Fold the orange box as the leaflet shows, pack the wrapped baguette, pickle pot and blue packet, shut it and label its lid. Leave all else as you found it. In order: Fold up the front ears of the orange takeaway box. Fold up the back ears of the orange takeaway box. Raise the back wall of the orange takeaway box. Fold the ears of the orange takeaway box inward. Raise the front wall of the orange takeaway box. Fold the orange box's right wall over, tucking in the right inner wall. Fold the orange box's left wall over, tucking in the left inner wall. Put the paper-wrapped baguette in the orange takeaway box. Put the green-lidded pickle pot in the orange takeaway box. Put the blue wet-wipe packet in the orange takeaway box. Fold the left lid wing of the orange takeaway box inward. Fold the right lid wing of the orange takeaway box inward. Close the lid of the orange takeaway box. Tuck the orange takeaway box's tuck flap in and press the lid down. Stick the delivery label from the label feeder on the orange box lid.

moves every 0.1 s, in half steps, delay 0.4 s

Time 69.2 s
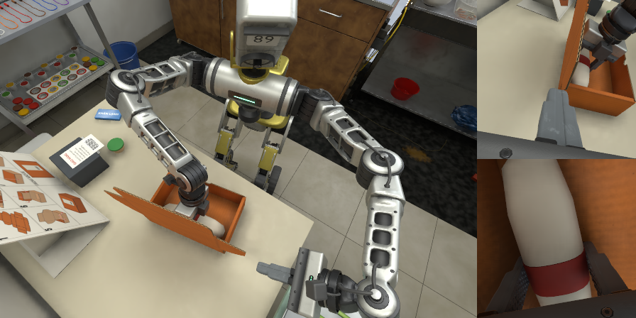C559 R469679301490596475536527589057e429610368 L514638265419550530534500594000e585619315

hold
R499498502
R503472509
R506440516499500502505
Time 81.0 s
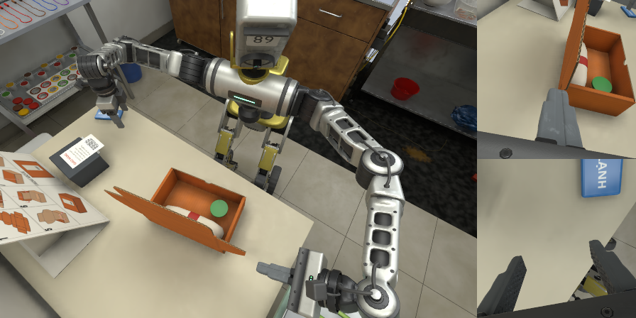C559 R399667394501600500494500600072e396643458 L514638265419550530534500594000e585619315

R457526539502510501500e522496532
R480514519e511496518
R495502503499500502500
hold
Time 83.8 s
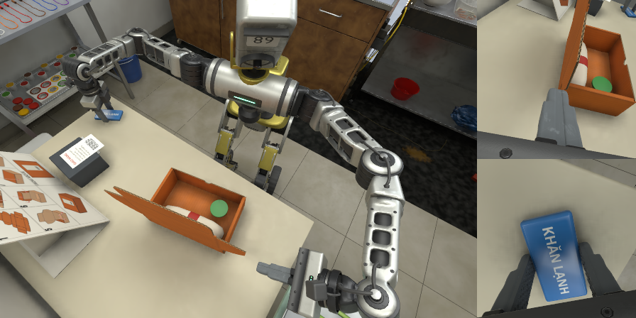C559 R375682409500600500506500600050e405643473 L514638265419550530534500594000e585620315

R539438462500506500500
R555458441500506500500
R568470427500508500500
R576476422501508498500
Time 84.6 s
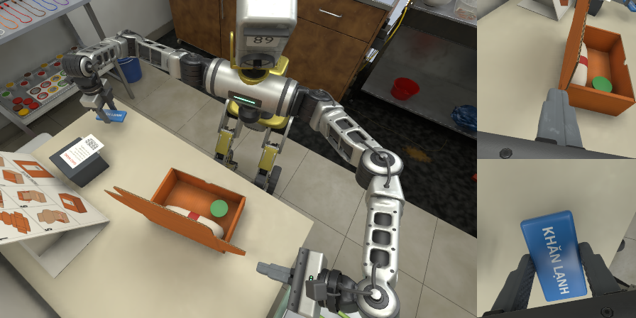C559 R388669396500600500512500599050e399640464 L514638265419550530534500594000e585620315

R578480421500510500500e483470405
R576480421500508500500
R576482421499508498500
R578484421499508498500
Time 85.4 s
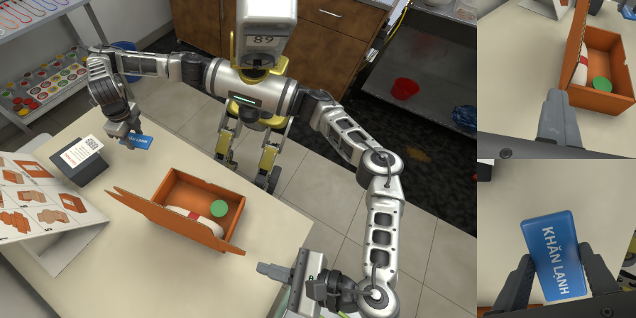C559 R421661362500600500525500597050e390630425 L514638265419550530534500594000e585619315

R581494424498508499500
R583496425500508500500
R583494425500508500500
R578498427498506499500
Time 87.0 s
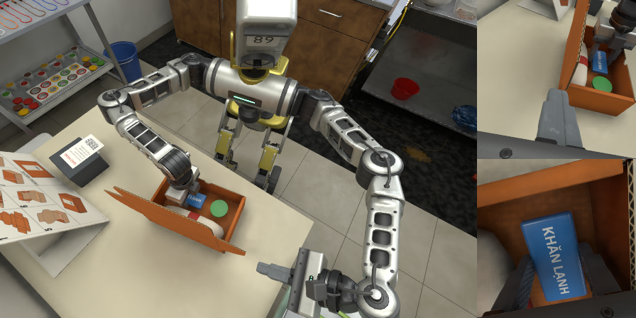C559 R464680321500600500538500593050e414630372 L514638265419550530534500594000e585619315

R500500500500500500510 L457500518500504500500e486490498
R500502500 L421500535500508500510e472486496
R499512502 L429500543
R500522500 L465502540500502500530
R502522501 L480500544
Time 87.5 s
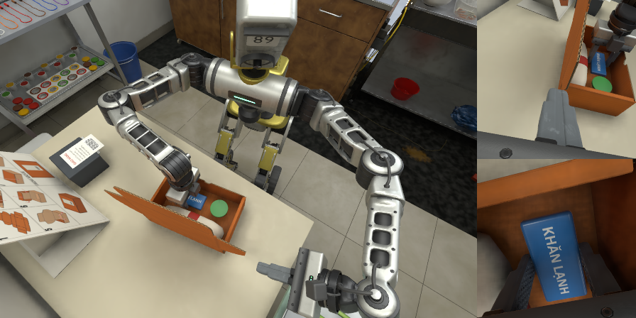C559 R464682321500600500538500593050e414631373 L514638265419550530534500594000e585619315

L475498549500502500515
L463502545
L454502536502500501494
L446502528
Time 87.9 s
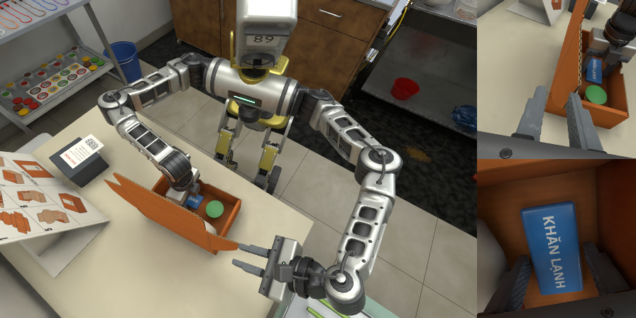C559 R464682321500600500538500593059e414632373 L502638273420550533538500593038e584617315

L443504516500498500481
L448502505e468490495
L457500497500500500472e466492496
L468498495
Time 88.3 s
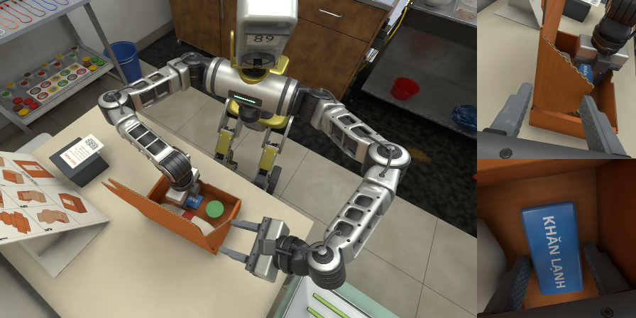C559 R464682321500600500538500593059e414632373 L495638282420550534539500592047e587616317

L480498496
hold
L494500498
hold
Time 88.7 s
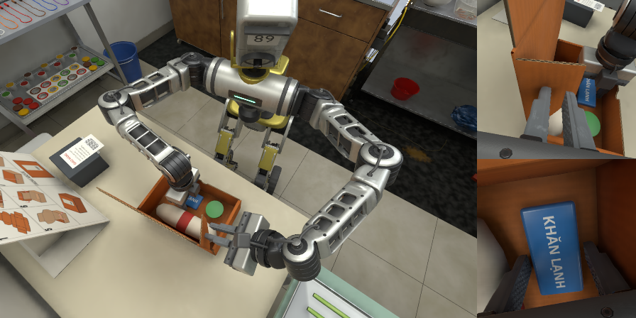C559 R464682321500600500538500592059e414632373 L485639284420551533538499593000e581614315

hold
L516500488499508502500
L534500477500516500511
L543502467500514500500
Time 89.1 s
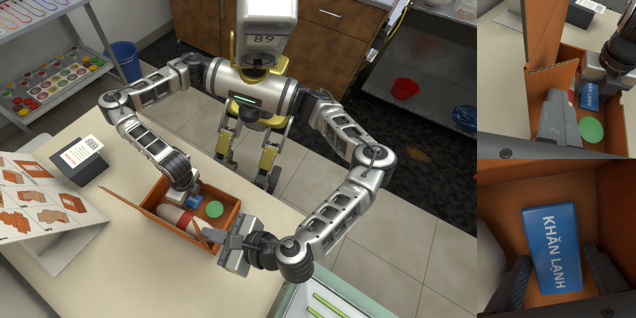C559 R464682321500600500538500592059e414632373 L483638284420550533538499592000e579614315

L540502470500508500522
L529502480
L514500488500502500510
hold
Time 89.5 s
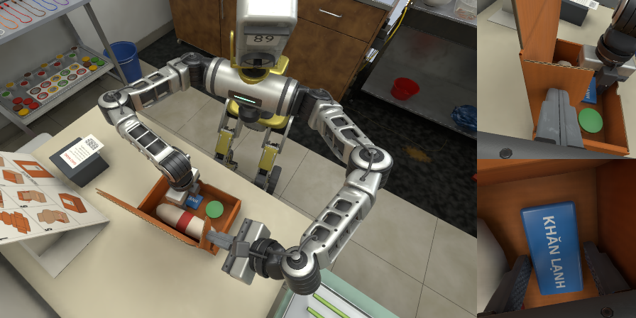C559 R464682321500600500538500592059e414632372 L487638281423550539545500590011e577616314

L501502498500500500510
hold
hold
L498500499
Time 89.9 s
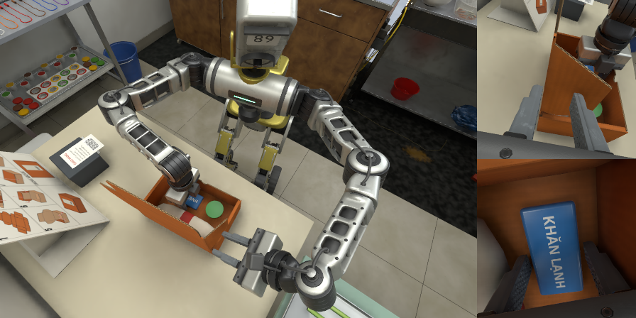C559 R464682321500600500538500592059e414632373 L492638277424550541547500588032e576618313

hold
hold
hold
hold
hold
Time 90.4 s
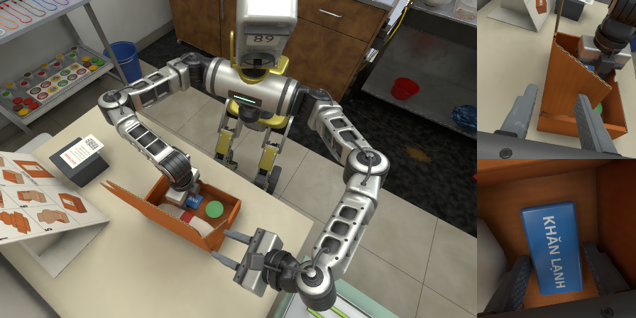C559 R464682321500600500538500592059e414632372 L492638277424550540547500588042e576618313

L501504496
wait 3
L484502510500500500510
L468502524500498500508
L456500529
L451500523502500501484e480488502
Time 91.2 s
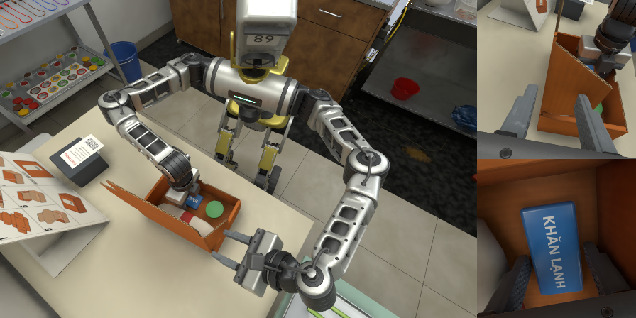C559 R464682321500600500538500592059e414632372 L493638277424550540547500588042e576618313

L450500514
L455502505500500500466
L465502498
L473502498
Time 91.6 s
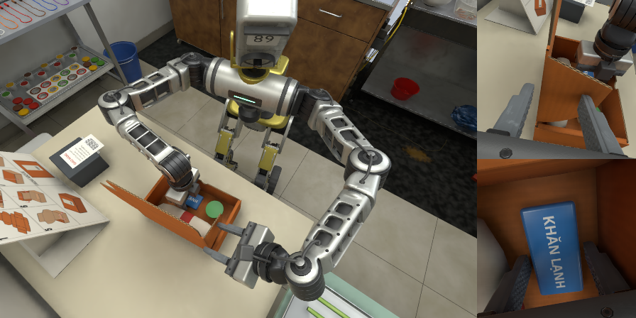C559 R464682321500600500538500592059e414632372 L487638281423550540546500589050e576617314

L479502502
hold
hold
R503488505 L493504502
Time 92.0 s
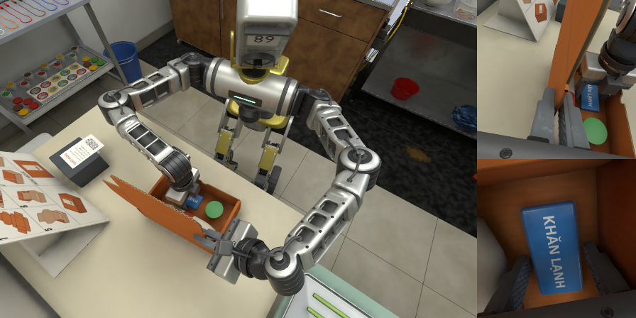C559 R464682321500600500539500592059e414632372 L479638282423550540546500589006e570616313

R498452508501498498494e498468508 L499502498501500498500
R488412507498496499500 L504502495
R477396508498496499493
R464406510496498493500
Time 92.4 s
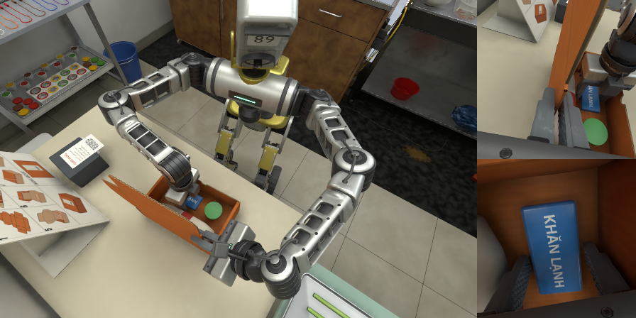C559 R464682321500600500539500592059e414632373 L478638282424550541547500588006e568616313

R453426511494500486490
R440450511490502476500
R434466511486504469491
R427474514483506466500 L501502498
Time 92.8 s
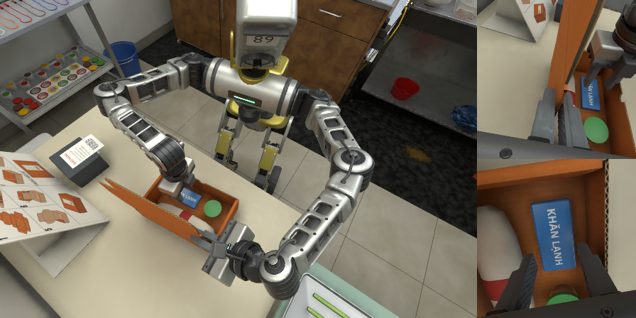C559 R461667323500600500537500593046e413624375 L478638282424550541548500588006e567616313

R425474513483506466490
R425472513484506464500
R426472509484506464493
R427472501486506464500
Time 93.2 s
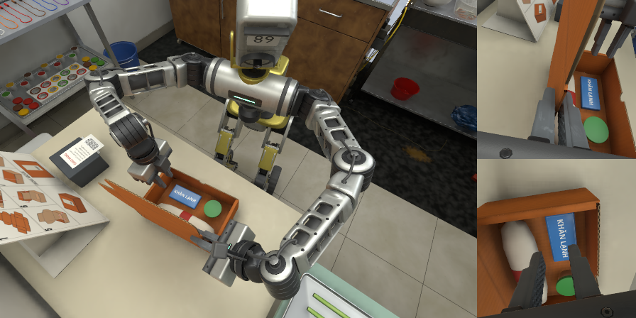C559 R450654325517598492538501593027e403624387 L478638282424550541547500588006e567616313

R428470489485506466497
R431466471483506466500
R434466455483506466495
R442472437488504471500
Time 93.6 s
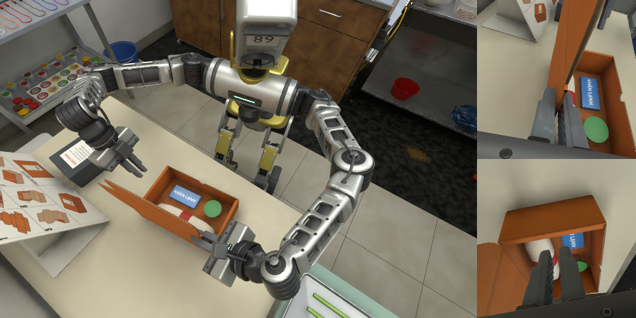C559 R434648328541589479542502591010e394630402 L478638282424550541547500588006e567616313

R455478428492504479500
R495488434495502488500
R533496452
R548500481
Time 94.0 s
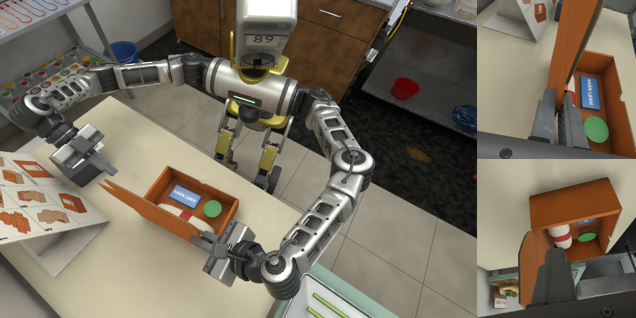C559 R418641322561572467547501588000e393633405 L478638282424550541547500588006e567616313

R544500507e490502520
R538500526
R542500534
R552500528
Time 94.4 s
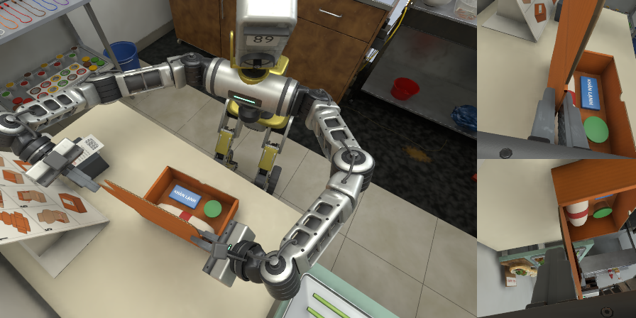C559 R416638309568564464548500588000e398632393 L478638282424551541547500588006e567616313

R559500520
R554500508
R544500501
R535500496
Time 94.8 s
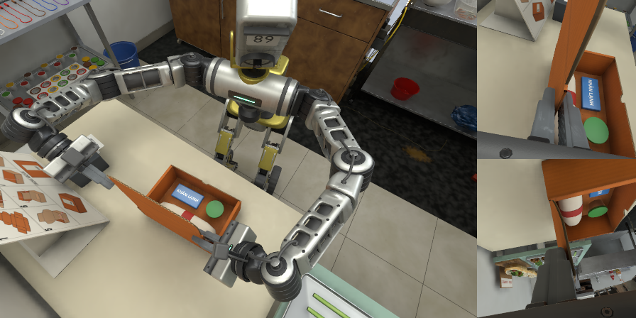C559 R424638313567565463548500587000e395633399 L479638282425551542549500587006e567616313

R529502494 L496502499499496502500
R522508503 L500502506492496506500
R516514515 L504504514484498510500
R514516523 L508506521478498512500
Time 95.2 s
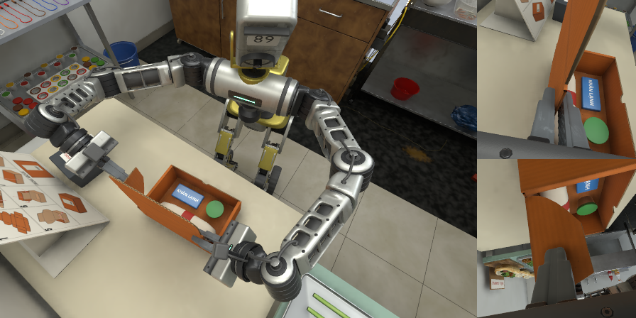C559 R435638316567565463548500588000e394634401 L479638282425551542549500587006e567616313

R512518522 L510508524473500515500
R513522521 L513512527470500518500
R513526521 L513514527468500517500
R513528521 L513518527466500517500
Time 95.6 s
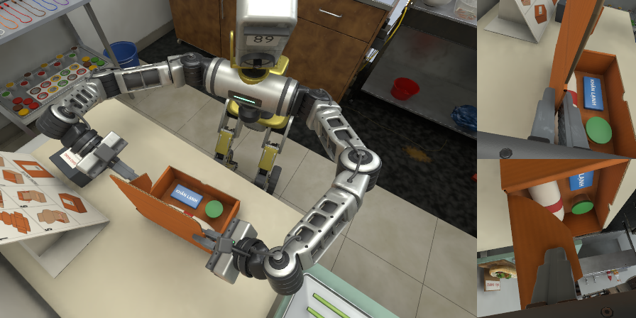C559 R439639317567564463548500588000e394635402 L479638283422550538547506588006e572616314

R511528520 L513520527466500517500
R509530517 L513524525467502519500e554518516
R509532513 L513526525468502517500
R509532511 L513526521468500515500
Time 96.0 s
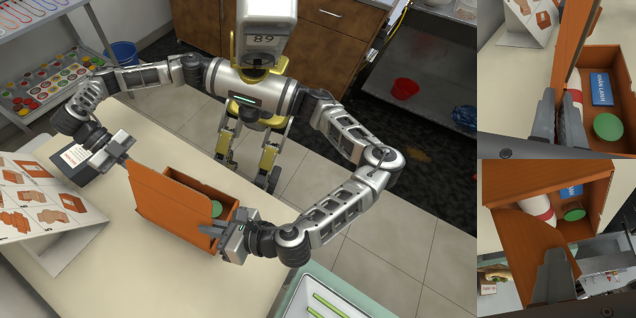C559 R442644322567564463548500588000e392638407 L482639288416547527545531584006e586617316

R507530511 L511526518471500514500
R506526508 L510524516475500513500
R505522506e498502514 L509520513480500511500
Re498494506 L506514508488500505500
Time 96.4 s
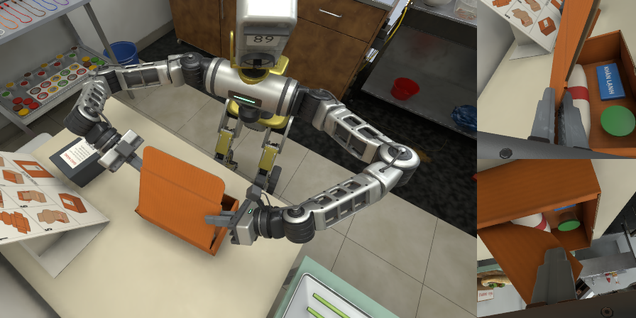C559 R444650326567564463548500588000e391640411 L485643294410541517539556573006e597620319

R500506500 L501508502
hold
hold
R473482494498492501500
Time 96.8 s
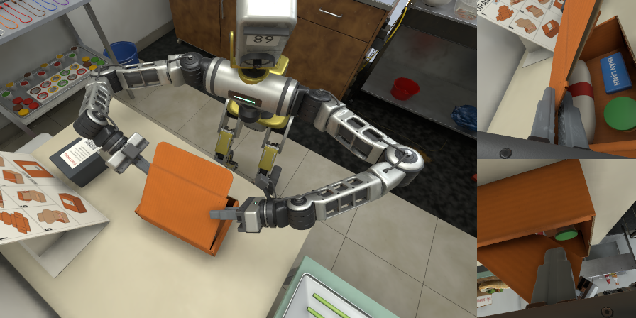C559 R445656328567564463548500588000e390642414 L487647297406534509532573561006e604625321

R448462491496482505500
R462452493492474512500
R491450495487472521500
R507448498484472525500
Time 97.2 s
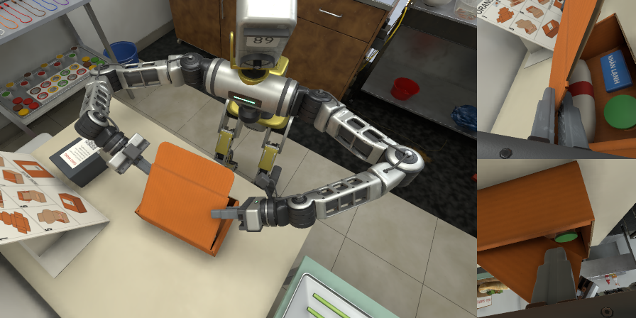C559 R445656328567564463548500588000e390641415 L487647298406533508531574559006e605627322

R509448497485472523500
R512448495487472523500
R514452496487472523500
R518458495485472523500
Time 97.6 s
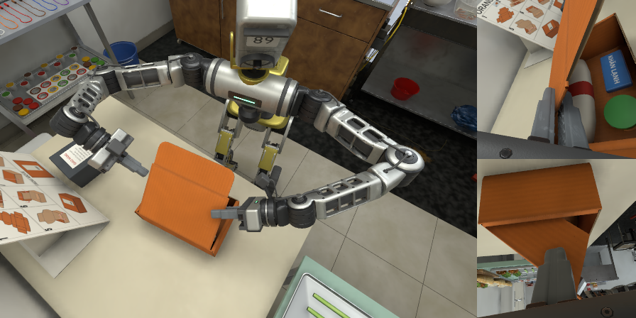C559 R439647327567568471532509594000e392638408 L487647298406533508531574559006e605626322

R521462494485472523500
R525468493484472525500
R530474492484472525500
R535480494485472523500
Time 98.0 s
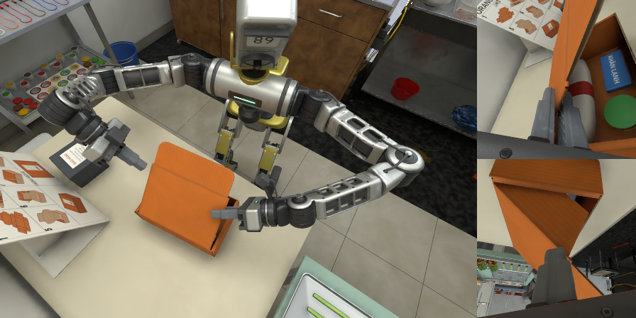C559 R441636326560577476509523597000e395631400 L487647298406533508531574559006e605626322

R540484493485472523500
R542490492485472523500
R545492490487472523500
R545492490487472523500
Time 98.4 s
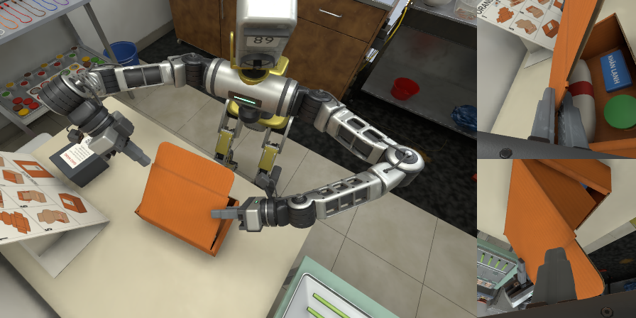C559 R447629325550584479484533593000e400624392 L487647298406533508531574559006e605626322

R545492490485472523500
R545492490485472523500
R545492490485472523500
R547492491485472523500
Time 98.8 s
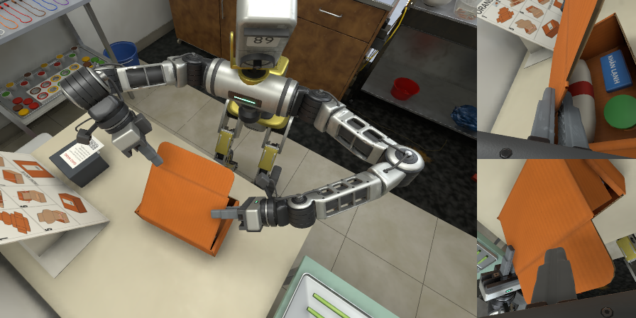C559 R455626323540589479459538583000e405620386 L487647298406533508531574559006e605626322

R545492490485472523500
R545492489485472523500e532470483
R545492489485472523500e534470483
R549494490485472523500
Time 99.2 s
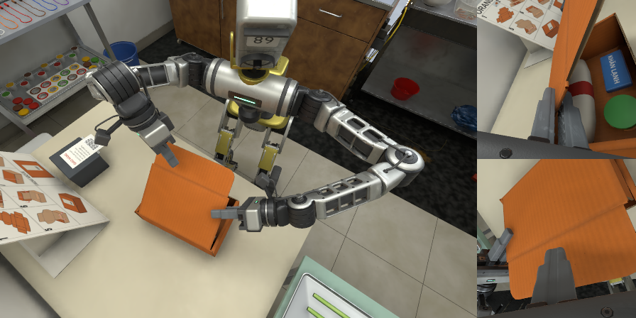C559 R465624321529593476437537568000e412615380 L487647298406533508531574559006e605626322

R550500492487474521500
R557514496492482514500
R561530499
R548540508
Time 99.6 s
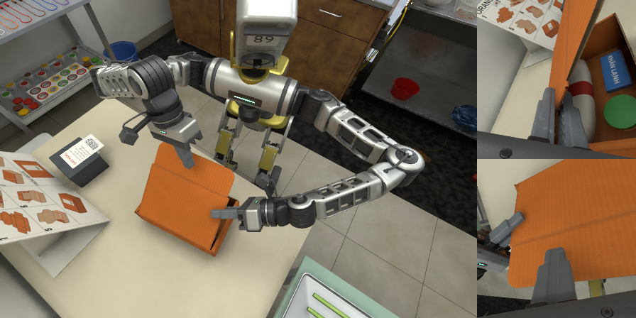C559 R475622319518594471419531549000e419609376 L487647298406533508532574559006e605626322

R528544517
R515548519
R512556516
R507562512
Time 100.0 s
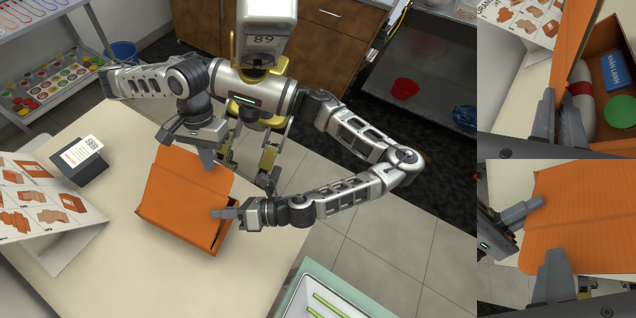C559 R487625318512593467410525536000e426607371 L487647298406533508531574559006e605626322

R506566508
R500562500
R497556491
R489548480
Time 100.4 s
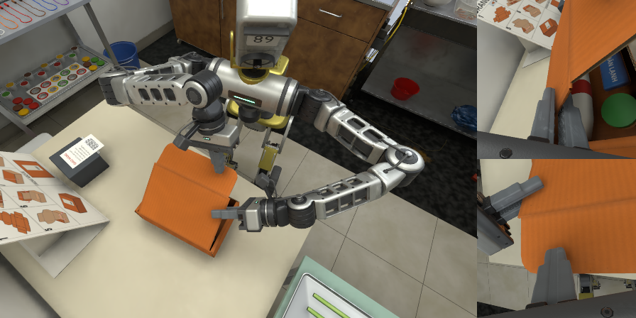C559 R491635322512593466410525536000e425611370 L487648298406534509533575558006e605626321

R485540473
R484530470
R487522475500500500500 L500496500501498502500
R492524485 L503504505494500507500
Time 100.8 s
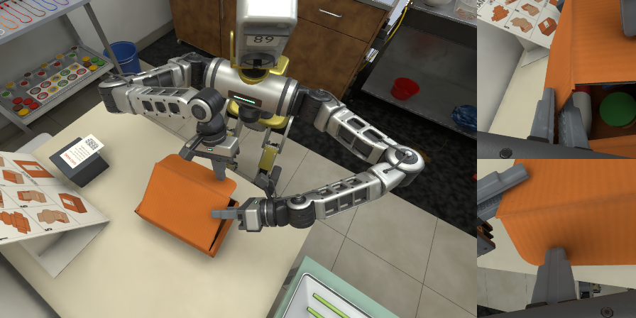C559 R492646321512593466410525536000e422617370 L487649298407535509534574558007e604626321

R496528493 L505512510486500511500
R497530497 L507516512482502511500
R496524499 L506520514481502509500
R498518499 L506520514481502509500
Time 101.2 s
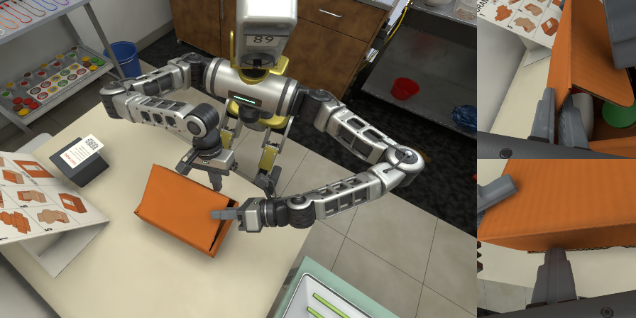C559 R489652316513593466410525535000e421620369 L487648297406534508532575558006e604626321

R499512502 L506522514481502509500
R499510502 L505522512481502509500
R499510504 L503520509483502507500
L502514507
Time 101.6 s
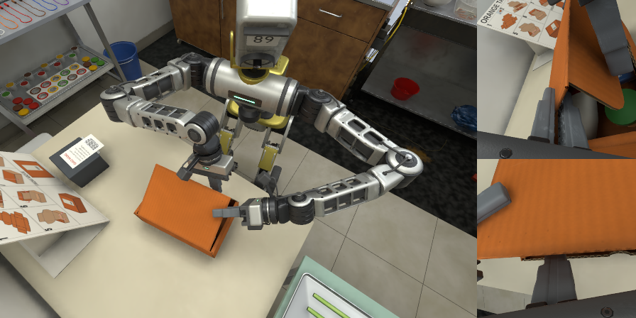C559 R489657316513593466410525535000e421623369 L488650299404527503525584548006e608631323

hold
hold
R502462507
R505426512
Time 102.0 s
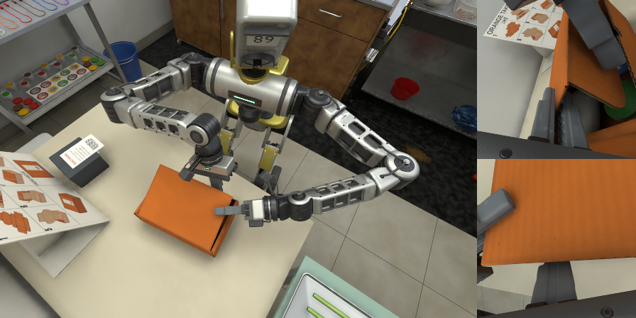C559 R490660317513593466410525535000e420624369 L489654301402521500519591536006e610637324

R494414492
R483428466
R477470451
R477514451
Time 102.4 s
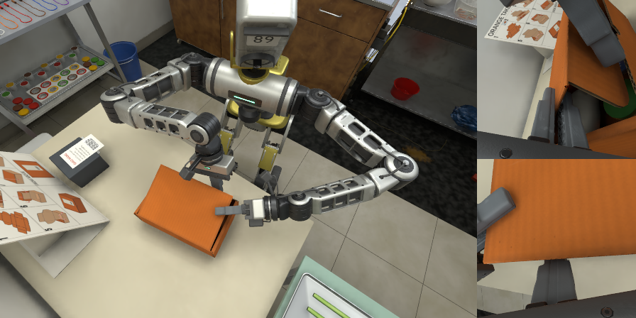C559 R490657318513593466410525535000e421623369 L489654301402520500519592535006e610638324

R484534470
R495528490 L501506502500502500510
R500514500 L501506502500502500508
hold
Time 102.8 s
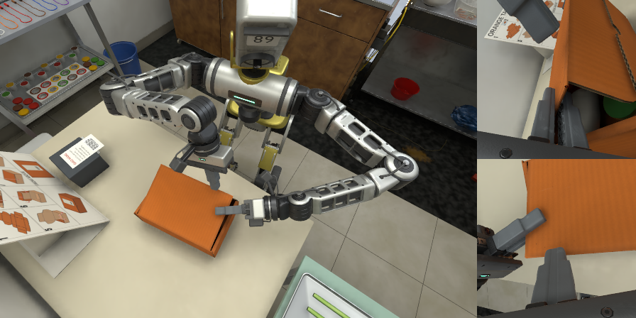C559 R488644313513593466410525535000e424617369 L489654301402520500519592535006e610638324

hold
L501500498500500500513
L507504496
L519508493500500500511
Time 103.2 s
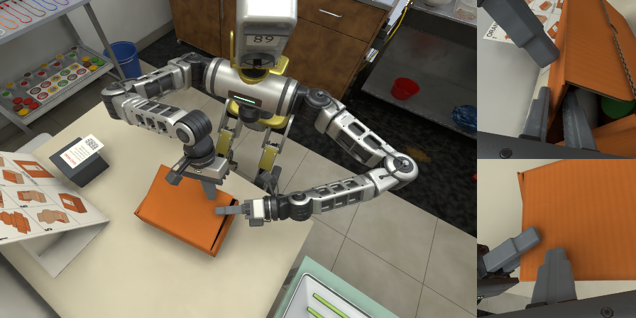C559 R486648309513593466410525535000e423620368 L489655301402520500519592535014e611639324

L531508488
L541504483500500500495
L547500476
R500508500 L552496474500500500493
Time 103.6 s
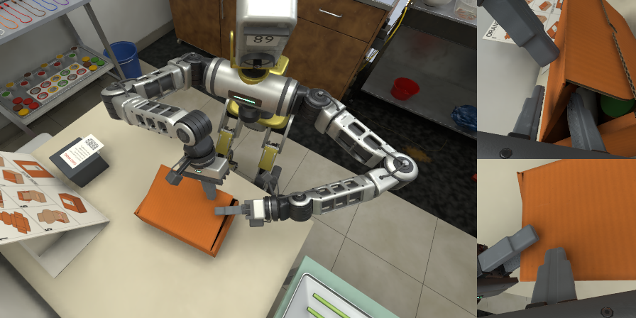C559 R486649309513593466410525535000e423620368 L489655301402521501520592534027e611639324

R503524505 L551488476
R503544509 L550480480500500500493e525486522
R503552509 L549476481e522484523
R502552507 L547476483e519490520
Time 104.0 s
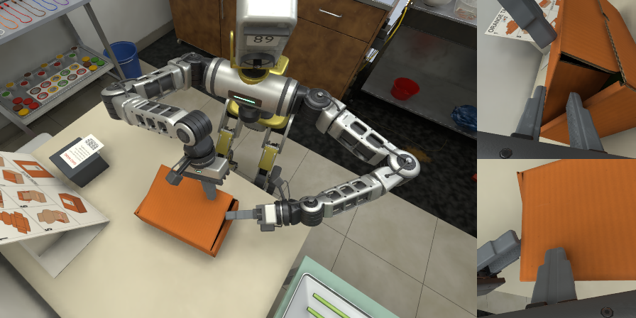C559 R486649309513593466410525535000e423620368 L498656298402520501519592534024e616641329

R501546504 L529486488e511496512
R499540502 Le503500503
R500524500
hold
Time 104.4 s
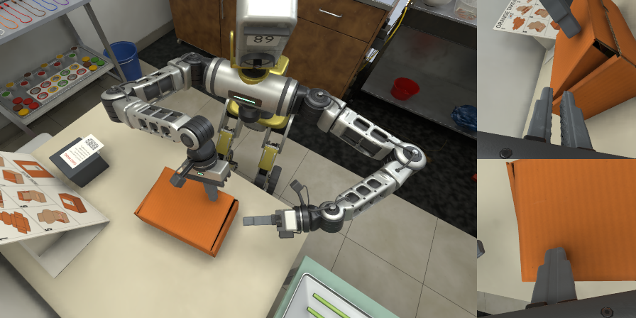C559 R486656311513593466410525535000e421623368 L509652293402520500519592534010e621640334

L500500500
hold
hold
hold
